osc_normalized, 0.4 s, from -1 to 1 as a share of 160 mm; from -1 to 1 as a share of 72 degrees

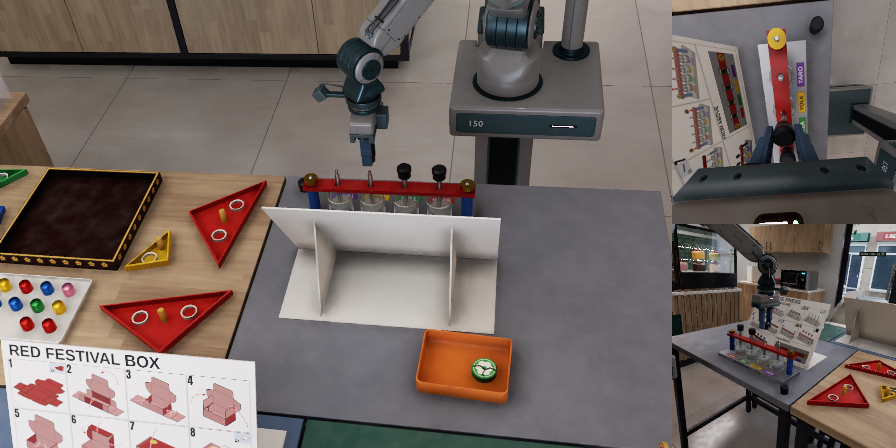R 458 -269 185, 0 0 -100, -100 -2 0, 28. Base. Camera 1677 3 1202, -69 -20 -69, -19 98 -10

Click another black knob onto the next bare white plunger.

[-0.004, -0.006, -0.180, 0.000, 0.000, 0.000, 0.66, 0.000, 0.000, 0.000]
